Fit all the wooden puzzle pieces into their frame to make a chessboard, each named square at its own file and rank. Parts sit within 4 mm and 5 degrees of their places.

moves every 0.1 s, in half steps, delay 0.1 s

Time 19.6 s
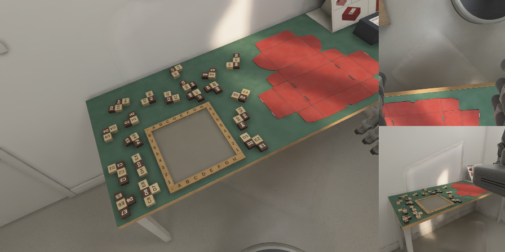C556 R621638331500600500404500473152t500408676i530590678m500590678r470590678e599489277

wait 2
R500498500e496502495
Re495506490
Re493510486
Re489514483
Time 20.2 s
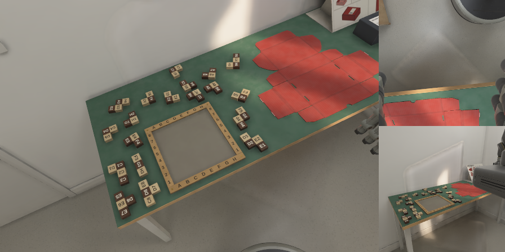C556 R621638331500600500404500473152t500408676i530590678m500590678r470590678e599489276

Re486518481
Re487520480
Re485520479
Re485522479
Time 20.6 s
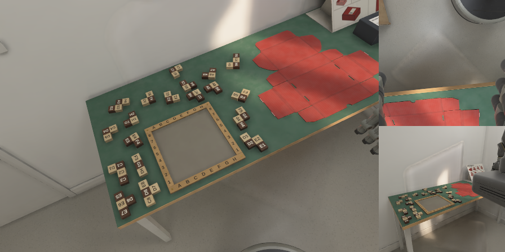C556 R621638331500600500404500473152t500408676i530590678m500590678r470590678e596493272

Re487524480
Re486522481
Re487522484
Re490520486
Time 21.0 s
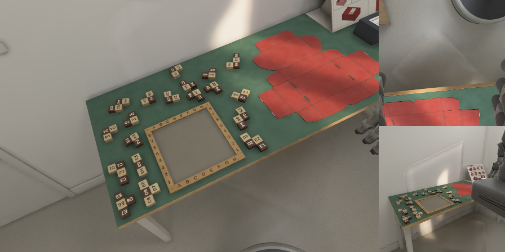C556 R621637331500600500404500473152t500408676i530590678m500590678r470590678e593498267

R500502500e492516490
R500502500e494510494
Re498506496
hold
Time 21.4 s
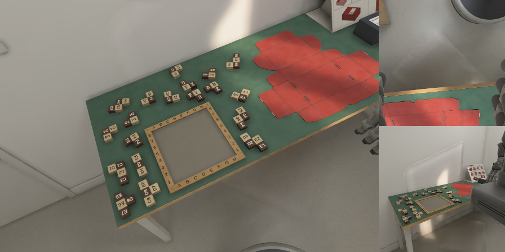C556 R621638331500600500404500473152t500408676i530590678m500590678r470590678e591501265

hold
hold
Ri500502499r500502499
Ri500510495r500510495
Ri500520490r500520490
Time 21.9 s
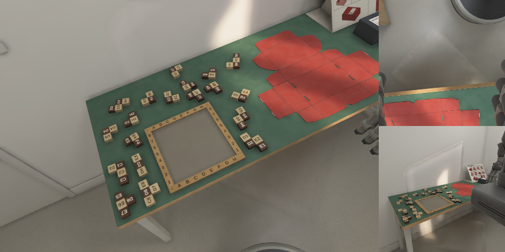C556 R621638331500600500404500473152t500408676i530591678m500590678r470591678e591502265

Ri500523487r500523487
Ri500524484r500524484
hold
Ri500510492r500510492
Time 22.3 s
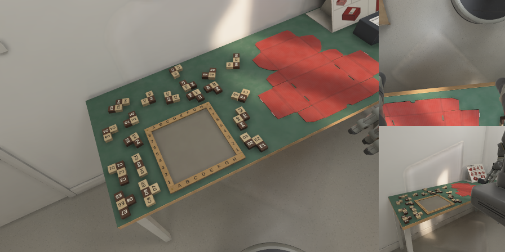C556 R621638331500600500404500473152t500407676i530618663m500590678r470618663e591502265

hold
hold
R482496505500516500500t500508500m500493500
R462496514500536500500t500512500m500488500
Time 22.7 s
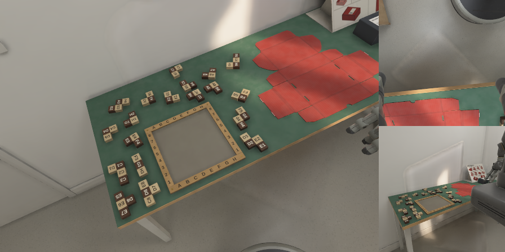C556 R620638331500600500403500475152t500408676i530624657m500590678r470624657e591502265

R440508518500554500500t500511500m500489500
R425524523500568500500t500509499m500490499
R420534527500574500500t500508499m500489499
R419538526500576500500t500507500m500489500
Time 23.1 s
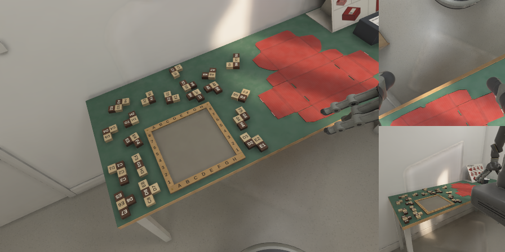C556 R606641336500600500402500520130t500421676i530624657m500575678r470624657e585501268

R419540526501576503500t500507500m500488500
R419540526502576501500t500507500m500488500
R420542524502576501500t500507500m500488500
R419540526502576501500t500508499m500488500
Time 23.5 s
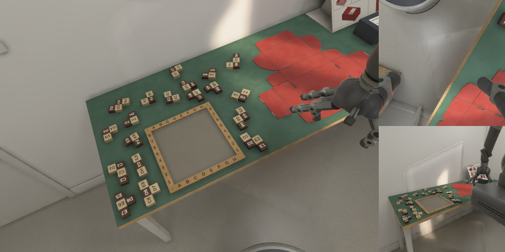C556 R588650342500600500431500572107t500429676i530624657m500560678r470624657e577505278

R420540524502576501500t500508500m500488500
R420540524502574501500t500509500m500488495
R419540526503574499500t500509500m500488489
R419540526503576499500t500510500m500487483
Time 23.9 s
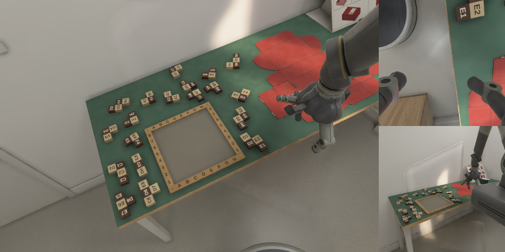C556 R570659347500600501484499599083t500438676i530624657m500545675r470624657e565509287

R419540526502576501500t500510500m500496493
R420540527502574501500t500510499m500497493
R420542527501574498500t500511493m500498497
R420544524501574498500t500512488m500498496
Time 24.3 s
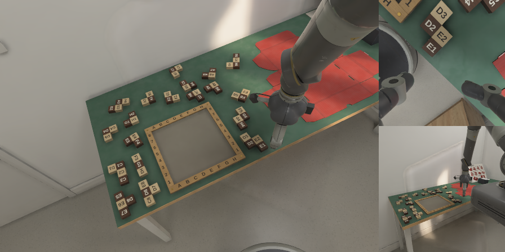C556 R554667352500600501535498594066t500448676i530624657m500536664r470624657e548517295

R423548524503570499500t500512484
R433550523503564499500t500509493m500496498
R449544517502550501500t500507502i500495504m500488496r500495504
R462534511502534501500t500497503i500500499m500501500r500500499
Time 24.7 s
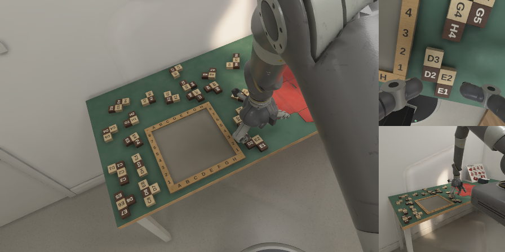C556 R536679358502600501582498558045t500464662i530624657m500532659r470624657e529528300

R481518507503516499500t500499495i500501499r500501499
R494506501t500499494m500507502
hold
hold
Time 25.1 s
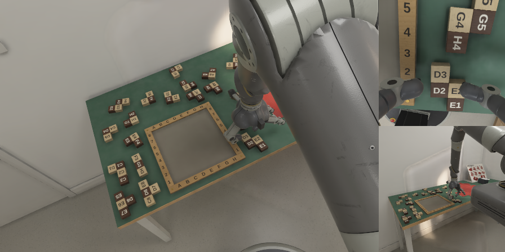C556 R532683359503600501588497548046t500464659i530625657m500534660r470625657e523533301

R500518500499500502500t500503499m500496500
R499534502t500504499m500495500
R499532502
R497518501t500504500m500495501
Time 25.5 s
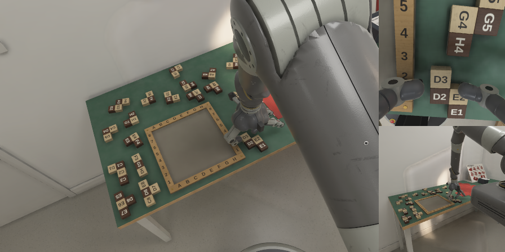C556 R532688359502600501588498548041t500466658i530625657m500530660r470625657e524536303

R501508498t500506500m500495500
Rm500495500
R500502500t500504500m500495500
Rt500503500m500495500
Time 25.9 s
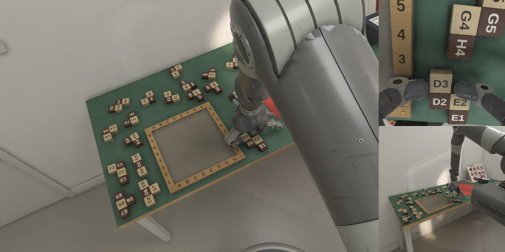C556 R532689359502600501588498548031t500471658i530625657m500525660r470625657e524538304

Rt500503500m500495500
Rt500503500m500495500
Rt500504500m500495500
Rt500504499m500499500
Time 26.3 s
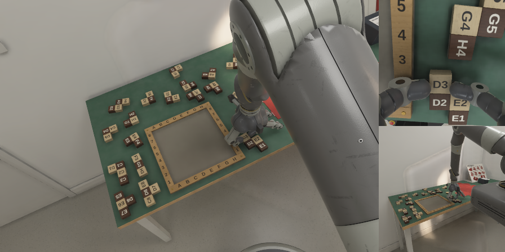C556 R532689359502600501588498548023t500474658i530625657m500520660r470625657e524538304

Rt500501498i500499501m500497498r500499501
Rt500502498i500494505m500495497r500494505
Rt500503498i500493506m500493497r500493506
Ri500492506m500493497r500492506
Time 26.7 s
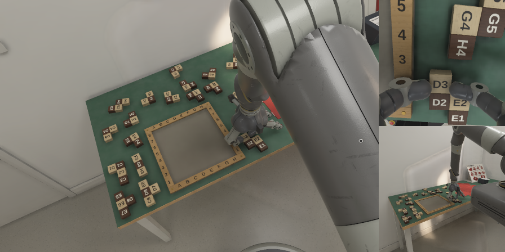C556 R532689359502600501588498548022t500474658i530622660m500519660r470622660e524538304

Rt500504498i500492506m500492497r500492506
R500498500t500505498i500492506m500491496r500492506
R500488500i500492505r500492505
R500478500t500506497i500492505m500490495r500492505
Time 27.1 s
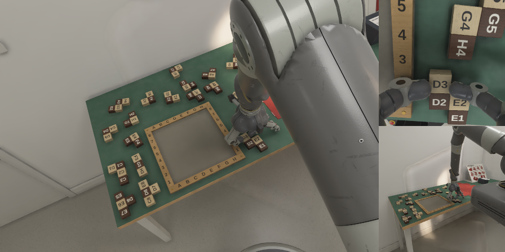C556 R532689359502600501588498548022t500474658i530612667m500519660r470612667e524538304

R500468500t500507497i500492505m500489495r500492505
R498462499i500492505m500488495r500492505
R480460494500502500500t500508497i500492505r500492505
R458464487
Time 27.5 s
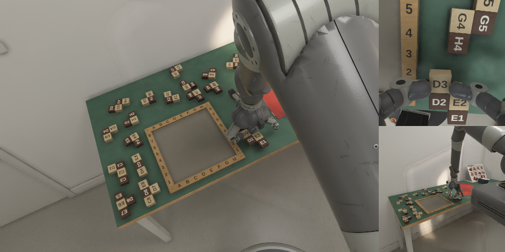C556 R531681359502600501588498548021t500474658i530602673m500519661r470602673e524533301

R435474482500502500500
R420484476
R415490476498502499500
R417494474498502499500
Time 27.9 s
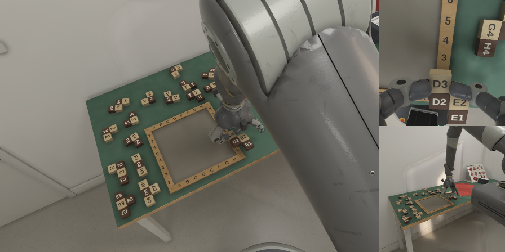C556 R516676355502600501589498546021t500475659i530598675m500519661r470598675e517529294

R417500474500502500500
R418502475500504500500
R418506475
R420512476500502500500
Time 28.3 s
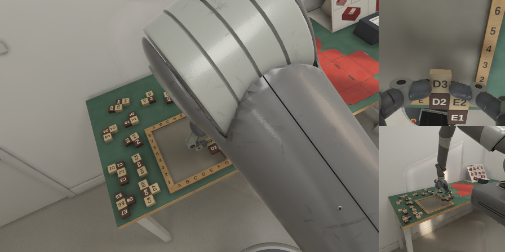C556 R497676349502600501590498544021t500475659i530598675m500519661r470598675e506531286

R437516480
R455514488
R478510493i500499500m500487493r500499500
hold
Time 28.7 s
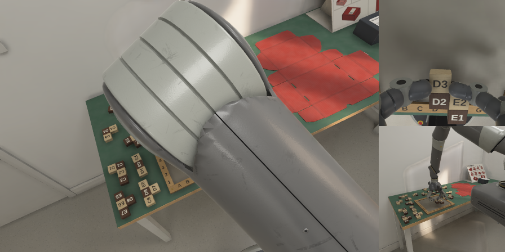C556 R485679345503600501590497543021t500475659i530598675m500519661r470598675e499535282

hold
Ri500498501r500498501
R500500500
R499504502500502500500
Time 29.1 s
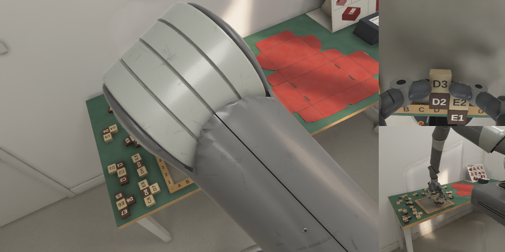C556 R484680345502600501590498543021t500475659i530596676m500519661r470596676e498535282

R497508501
R497510501
R497510501
R499510502
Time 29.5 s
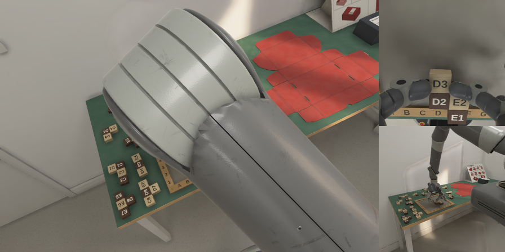C556 R484681345502600501590498543021t500475659i530595676m500519661r470595676e498536283

R500510500
R500510500
R500510500
R500510500
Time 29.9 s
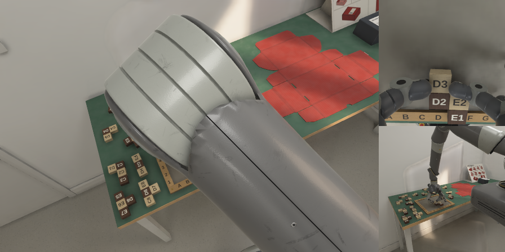C556 R484684345502600501590498543021t500475659i530595676m500519661r470595676e497538284

R500512500
R500512500
R500510500
hold
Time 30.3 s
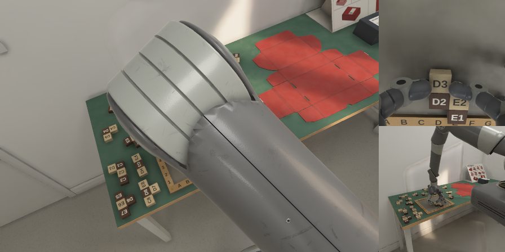C556 R484687345502600501590498543021t500475659i530595676m500519661r470595676e497540285

R501502498
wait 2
Rt500507496m500488493
Rt500503498m500494497
R502502501t500499500m500500501
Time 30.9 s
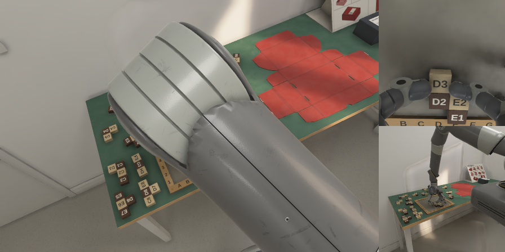C556 R484687345502600501590498543021t500475659i530595676m500519661r470595676e496540285

Rt500498500m500502500
R500498500t500497500m500503500
R501482498t500495500m500505500
R497468501t500492500i500510495m500510500r500510495
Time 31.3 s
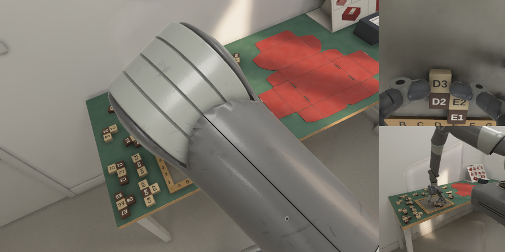C556 R484687345502600501590498543024t500473659i530595676m500520661r470595676e496540285

R478466505500498500500t500490500i500517491m500513499r500517491
R455470511500496500500t500493499i500522486r500522486
R426478521500494500500t500496500i500518487r500518487
R410486528500494500500t500499500i500512490m500502500r500512490
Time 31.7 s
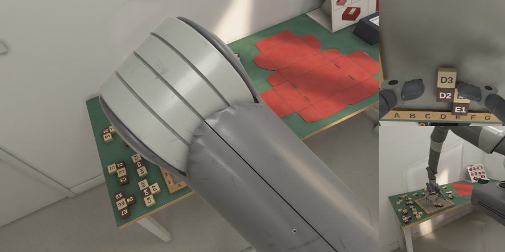C556 R479680346502600501590498544044t500465658i530611668m500532660r470611668e496538282

R402494529500492500500i500508494r500508494
R399498530500492500500
R400502528500492500500i500503498r500503498
R402504527502490501500
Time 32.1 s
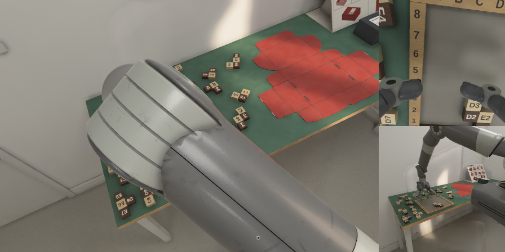C556 R457678352503600501587497549047t500463658i530623658m500534660r470623658e489548281

R409508527502492501500
R417514525501494503500
R434518521501494503500
R454518515
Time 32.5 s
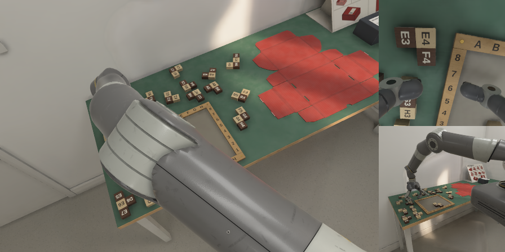C556 R437680358503600501584497554047t500463658i530625657m500534660r470625657e484565285

R476510508501498503500
R493502503
hold
hold
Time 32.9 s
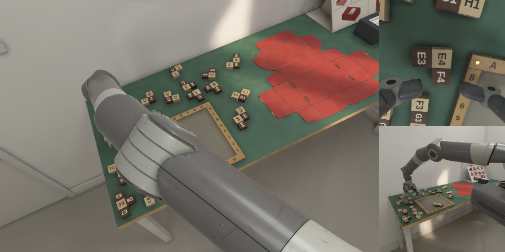C556 R430683360502600501583497556047t500463658i530625657m500534660r470625657e484574287

R499518502t500503500m500496500
R498534503t500504500m500495500
R499532504m500495500
R501520503t500504500m500495500
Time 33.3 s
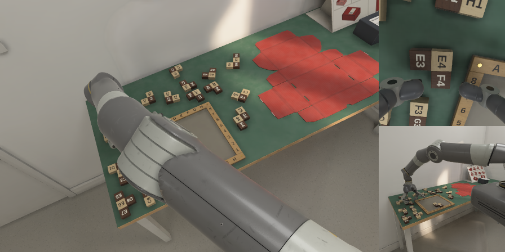C556 R430685360502600501583498556045t500464658i530625657m500532660r470625657e484577288

R500508500t500506500m500495500
R501504498m500495500
Rt500504500m500495500
R500500500t500503500m500495500
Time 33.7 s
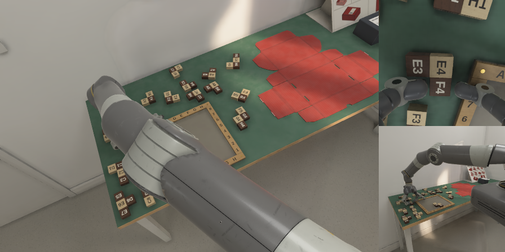C556 R430689361502600501583498556032t500470658i530625657m500526660r470625657e484580289

Rt500503500m500495500
Rt500504500m500495500
Rt500504499m500495500
Rt500504499m500495500
